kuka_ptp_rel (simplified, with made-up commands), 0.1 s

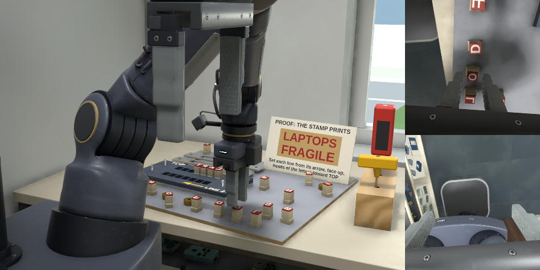R joints -24 11 13 90 -18 92 38, 364 -99 337, 0 0 -100, 0 -100 0, 110. L joints -23 48 -103 133 58 52 59, 199 414 59, 0 0 -100, 15 99 0, 27. Torso joints 529. Base. Camera 553 -505 427, -41 88 -24, 90 43 1

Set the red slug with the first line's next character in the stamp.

L: PTP_REL {A1 1.16, A2 -0.09, A3 1.72, A4 0.10, A5 1.14, A6 -1.03, A7 -0.70}
